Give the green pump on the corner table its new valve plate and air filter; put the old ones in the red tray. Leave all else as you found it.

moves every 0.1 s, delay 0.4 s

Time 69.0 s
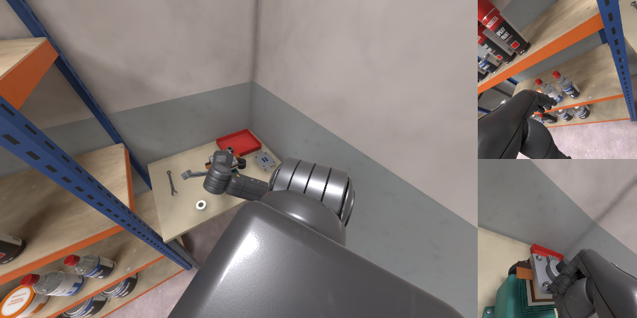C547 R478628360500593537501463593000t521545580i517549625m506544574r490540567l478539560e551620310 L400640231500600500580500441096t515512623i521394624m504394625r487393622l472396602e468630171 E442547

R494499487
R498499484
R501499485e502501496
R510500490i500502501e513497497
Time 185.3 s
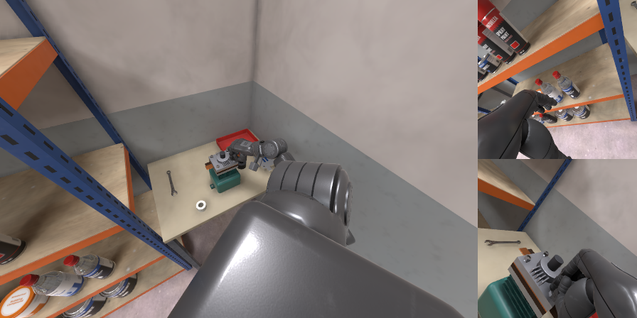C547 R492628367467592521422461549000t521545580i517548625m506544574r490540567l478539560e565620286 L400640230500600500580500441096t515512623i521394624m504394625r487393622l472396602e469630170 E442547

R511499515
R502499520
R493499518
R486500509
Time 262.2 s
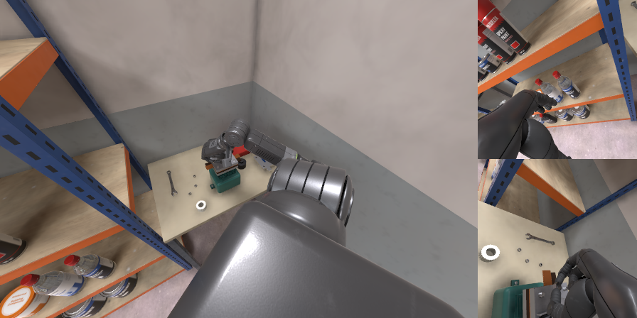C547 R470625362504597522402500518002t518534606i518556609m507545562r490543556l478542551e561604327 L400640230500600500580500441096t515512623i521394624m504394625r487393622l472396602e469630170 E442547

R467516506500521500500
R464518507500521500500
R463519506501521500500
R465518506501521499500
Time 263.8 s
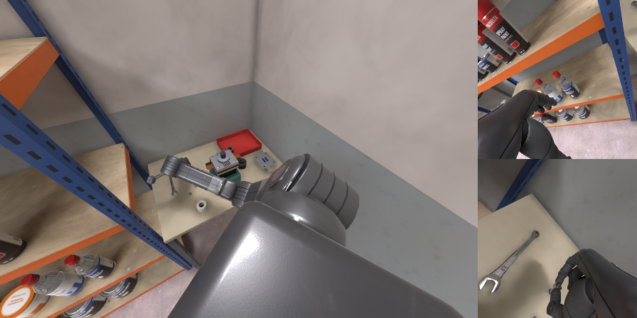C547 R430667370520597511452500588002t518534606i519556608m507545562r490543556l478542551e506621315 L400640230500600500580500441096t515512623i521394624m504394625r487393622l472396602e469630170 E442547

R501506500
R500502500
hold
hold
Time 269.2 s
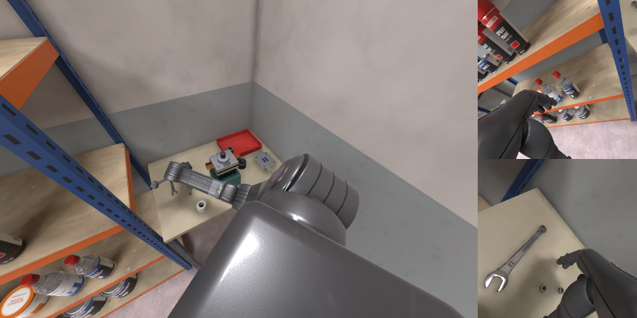C547 R431667370520597511451500587096t515488623i523605625m506606625r490540566l479539560e507621314 L400640230500600500580500441096t515512623i521394624m504394625r487393622l472396602e469630170 E442547

R488460499
R486448500
R489441500
R495441500500499500500t500502500i500493501m500497500
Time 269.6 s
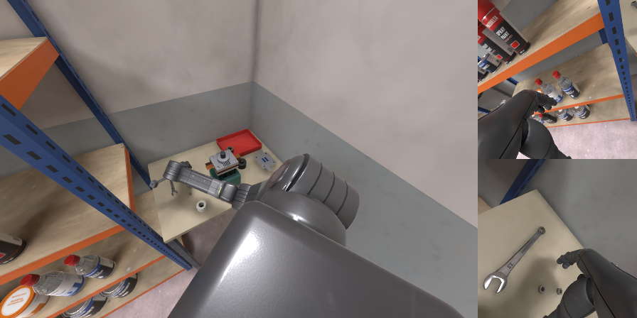C547 R429661369520597511451500587096t515488623i524606624m506606625r490540566l479539560e506621315 L400640230500600500580500441096t515512623i521394624m504394625r487393622l472396602e469630170 E442547

R505450500499495500500t500508501i500487501m500491500
R512462500498489500500t500512501i500485501m500487500
R517473501497484500500t500513501i500494500m500488500
R517481500497481501500t500506500i500496500m500495500
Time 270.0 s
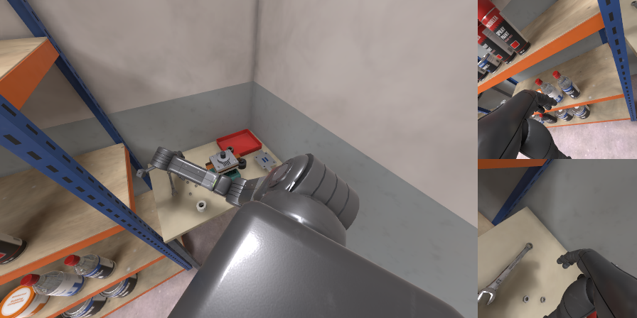C547 R426643369519597511451499587096t515488623i523604624m506605625r490540566l479539560e501617319 L400640230500600500580500441096t515512623i521394624m504394625r487393622l472396602e469630170 E442547

R518484501497480501500t500502500i500499500
R519486500496479501500t500505500i500495500m500497500l500500499
R522486501496479501500t500503500i500499500m500498500l501500500
R524487500496479501500t500505500i500498500m500498500
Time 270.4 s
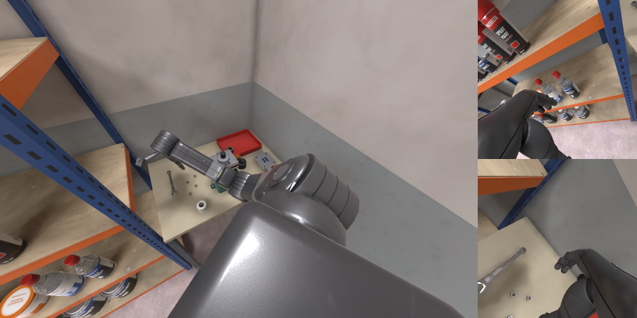C547 R432630370516598512433502574075t515502624i523591625m506592625r490540566l479539560e506615324 L400640230500600500580500441096t515512623i521394624m504394625r487393622l472396602e469630170 E442547

R526488501497479501500t499500500i500501500m500499500
R527488501497479501500
R527489501496479501500t500498500
R527489500496479500500t500499500
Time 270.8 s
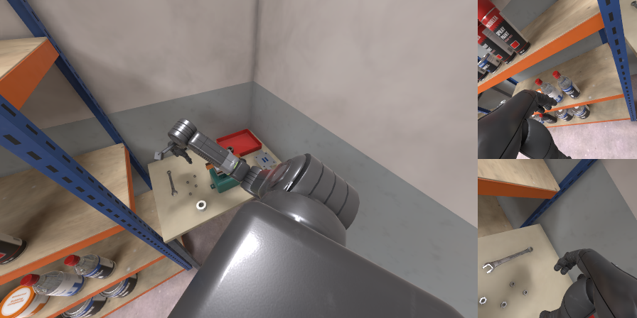C547 R440625370511599511415504553069t515506624i523588625m506590625r490540566l479539560e518614329 L400640230500600500580500441096t515512623i521394624m504394625r487393622l472396602e469630170 E442547

R527489500496479501500
R527488500497479501500
R527489501497479501500
R526489501496479500500
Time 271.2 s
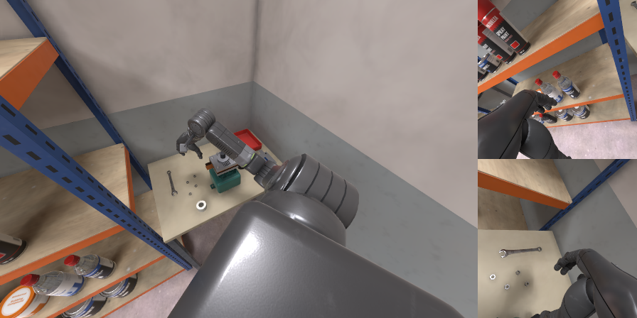C547 R449621370508599510405505530070t515504624i523589625m506589625r490540566l479539560e529610332 L400640230500600500580500441096t515512623i521394624m504394625r487393622l472396602e469630170 E442547

R525490501496480500500
R524490501496480501500
R522491500497479501500
R520492500496479500500
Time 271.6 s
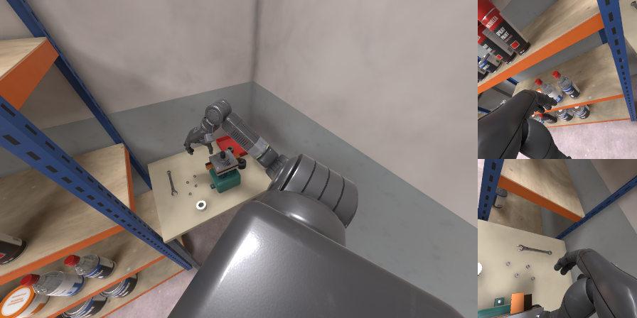C547 R461617371504600507400504498070t515504624i523589625m506589625r490540566l479539560e539606335 L400640230500600500580500441096t515512623i521394624m504394625r487393622l472396602e469630170 E442547

R518493500497479500500
R518494501497480500500e513482511
R522497501497484501500e519483507
R526502501498488500500e524484503
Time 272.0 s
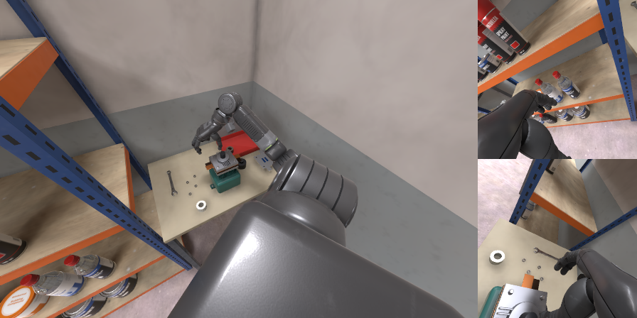C547 R469614371501600504403502474070t515504624i523589625m506589625r490540566l479539560e543602338 L400640230500600500580500441096t515512623i521394624m504394625r487393622l472396602e469630170 E442547

R519510500e521490498
R509516499e514496497
R500513499e505500497
hold
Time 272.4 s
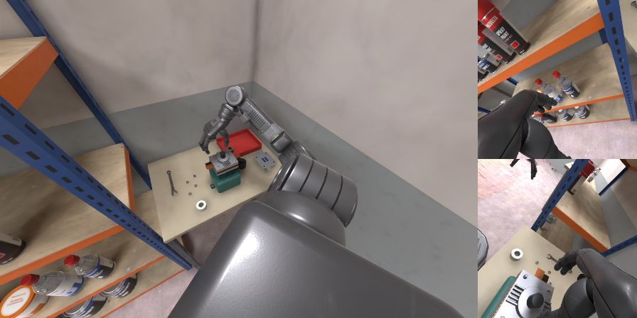C547 R479613371500600500412500452070t515504624i523589625m506589625r490540566l479539560e550596340 L400640230500600500580500441096t515512623i521394624m504394625r487393622l472396602e469630170 E442547

R498500500500500500500
hold
hold
R499507499
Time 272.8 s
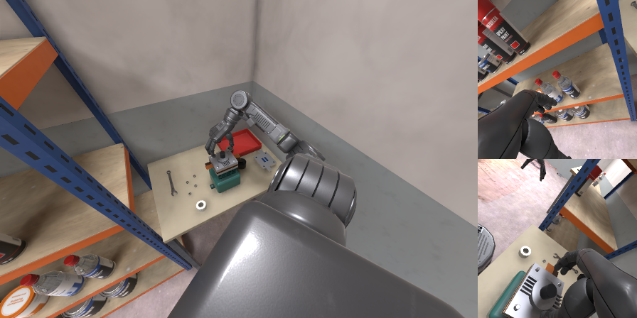C547 R480618371500600500413500451070t515504624i523589625m506589625r490540566l479539560e553595339 L400640230500600500580500441096t515512623i521394624m504394625r487393622l472396602e469630170 E442547

R498515499
R498519499
R499516499
R499514499
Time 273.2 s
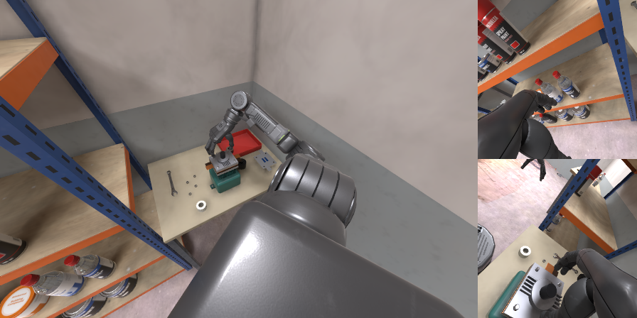C547 R480618371500600500413500451070t515504624i523589625m506589625r490540566l479539560e553595339 L400640230500600500580500441096t515512623i521394624m504394625r487393622l472396602e469630170 E442547

R499513499
R499508499
hold
R499500500
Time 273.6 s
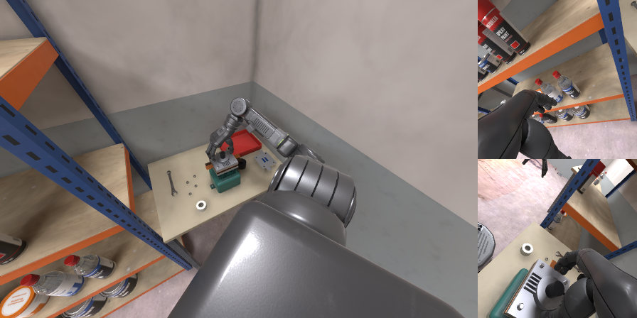C547 R480626371500600500413500451070t515504624i523589625m506589625r490540566l479539560e553598337 L400640230500600500580500441096t515512623i521394624m504394625r487393622l472396602e469630170 E442547

hold
Rt500505500i500494500m500495500
hold
Rt500505500i500494500m500495500
Rt500505500i500495500m500495500
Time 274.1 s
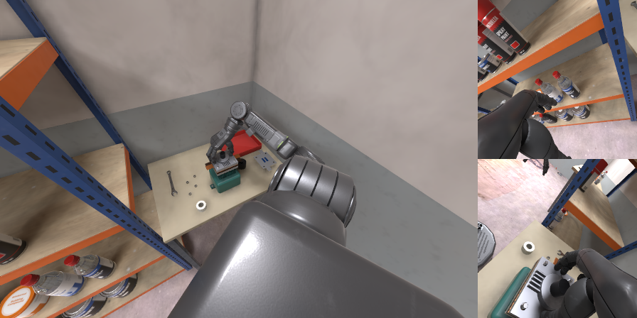C547 R480628371500600500413500451070t515504624i523589625m506589625r490540566l479539560e553599336 L400640230500600500580500441096t515512623i521394624m504394625r487393622l472396602e469630170 E442547

Rt500504500i500495500m500495500
Rt500499500i500495500m500495500
Rt500499500i500495500m500495500
Ri500495500m500495500
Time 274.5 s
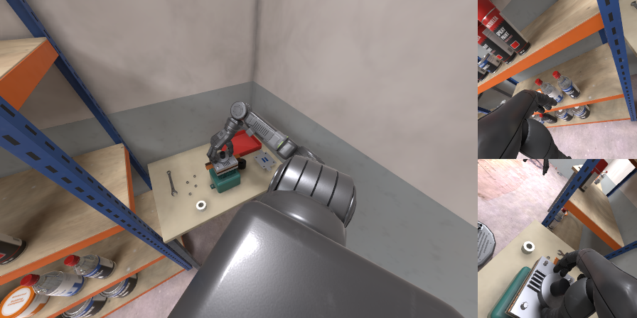C547 R480628371500600500413500451059t515509624i523583625m506584625r490540566l479539560e553599336 L400640230500600500580500441096t515512623i521394624m504394625r487393622l472396602e469630170 E442547

Ri500501500m500495500
Rt500506500i500498500m500498500
Rt501517498i499494499m500495498r500500498l500500498
Rt502527496i499488498m500490497r500500497
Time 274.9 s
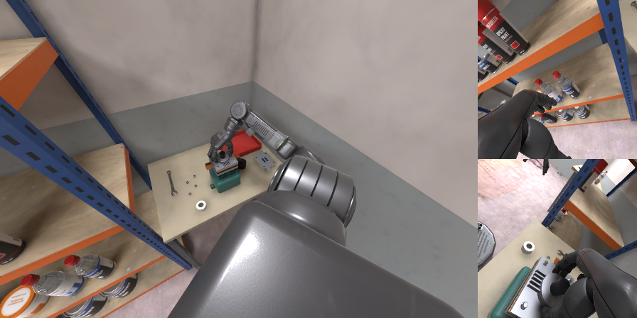C547 R480628371500600500413500451054t515509624i524578625m506578625r490540566l479539560e553599336 L400640230500600500580500441096t515512623i521394624m504394625r487393622l472396602e469630170 E442547

Rt502528495i499487498m500488496l500500497
Rt502529494i499485497m500485496r500500497
Rr500500497l501500497
hold
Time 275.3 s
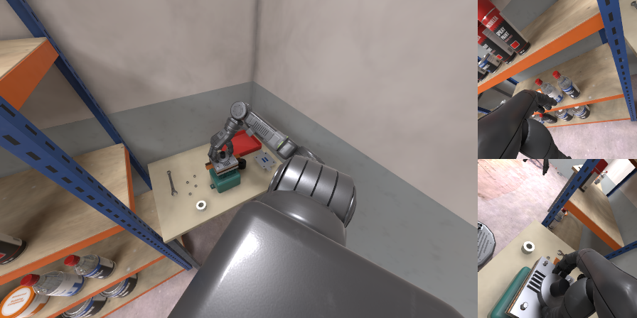C547 R480628371500600500413500451050t515512624i523576625m506577625r490540564l479539558e553599336 L400640230500600500580500441096t515512623i521394624m504394625r487393622l472396602e469630170 E442547

Rr500500497l501501498
Rl500500498
hold
Rr500501498l500500498
hold
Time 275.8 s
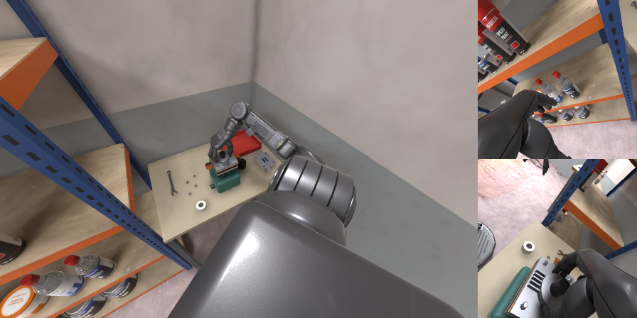C547 R480628371500600500413500452049t516512624i524576625m506576625r490540560l479540554e553599336 L400640230500600500580500441096t515512623i521394624m504394625r487393622l472396602e469630170 E442547

R498498499
R497498498r499501498l500501499
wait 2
R498498500499500500500t501529494r500502499l500501499
hold
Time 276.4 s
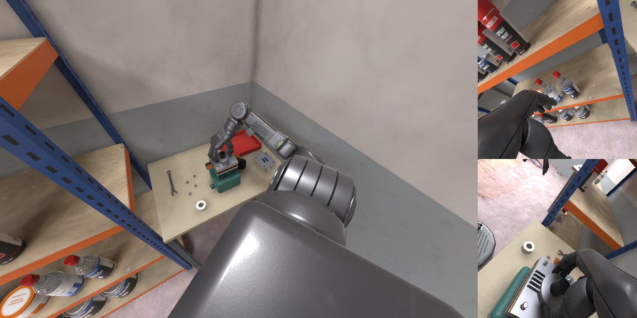C547 R479628371500600500413500451049t515512624i524576625m507576625r490541557l479540552e553599336 L400640230500600500580500441096t515512623i521394624m504394625r487393622l472396602e469630170 E442547

hold
R499495499
R499492500
R499488500
R499484500
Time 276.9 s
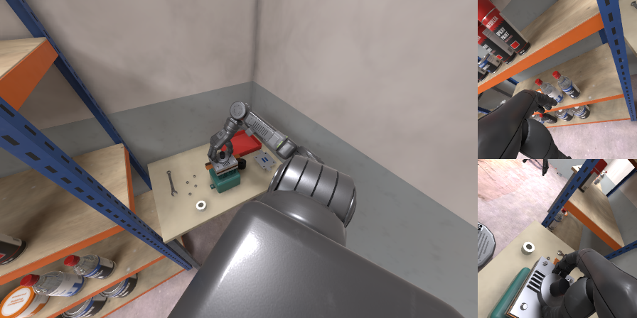C547 R479628371500600499413500452049t515512624i524576625m507576625r490543556l478542551e553599336 L400640230500600500580500441096t515512623i521394624m504394625r487393622l472396602e469630170 E442547

R499481499
R499481499
R499487499
hold
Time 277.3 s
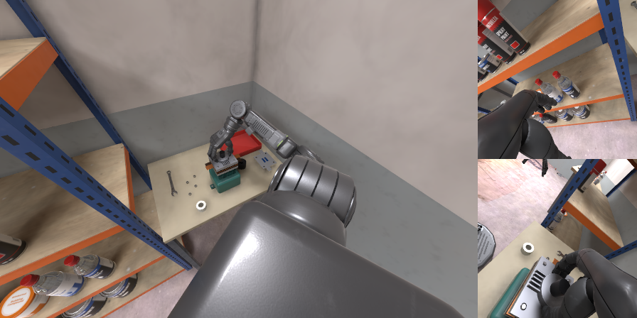C547 R479625371500600499413500452049t515512624i524576625m507576625r490543556l478542551e553597337 L400640230500600500580500441096t515512623i521394624m504394625r487393622l472396602e469630170 E442547

hold
hold
hold
R507493499
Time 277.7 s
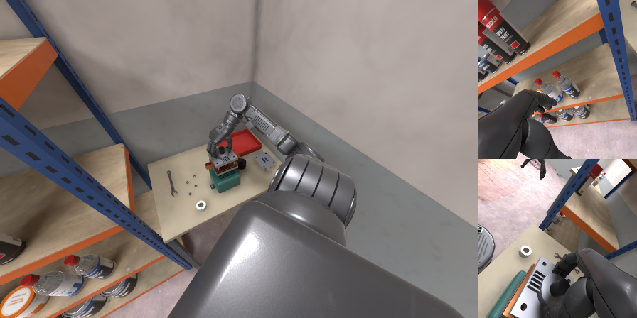C547 R479620371500600499413500451049t515512624i524576625m507576625r490543556l478542551e553596339 L400640230500600500580500441096t515512623i521394624m504394625r487393622l472396602e469630170 E442547

R517488498
R533487498501505500500
R545490497501510500500
R554495496501513500500
R557498496501513500500e536506466
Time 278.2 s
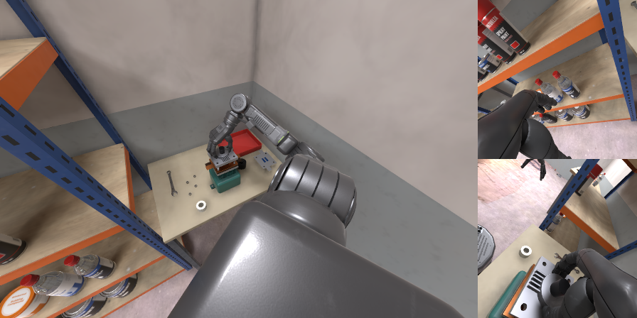C547 R481619371500600499413500451049t515512624i524576625m507576625r490543556l478542551e555595338 L400640230500600500580500441096t515512623i521394624m504394625r487393622l472396602e469630170 E442547

R555507497501513499500e533506463
R551517497500513499500e527509461
R540532498500509499500
R528544498
